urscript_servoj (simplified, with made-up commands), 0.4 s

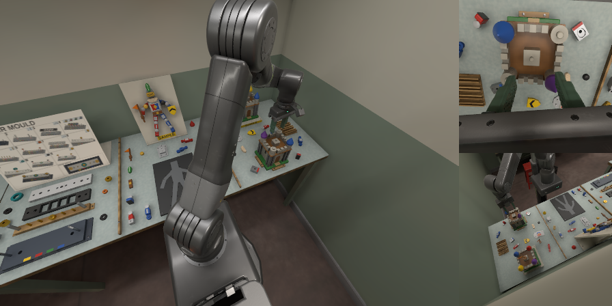R joints 52 40 76 0 64 -59, 345 -466 221, 0 0 -100, -13 99 0, 54. Torso joints 487. Base. Camera -99 -32 743, 58 -25 -77, -39 -92 0
servoj([0.9011, 0.7002, 1.3249, 0.0006, 1.1139, -1.0331])
rq_move(131)
set_torso([0.487])
set_base([0.000, 0.000, 0.0000])

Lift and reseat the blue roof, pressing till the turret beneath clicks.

servoj([0.9766, 0.7247, 1.2916, 0.0007, 1.1239, -0.6070])
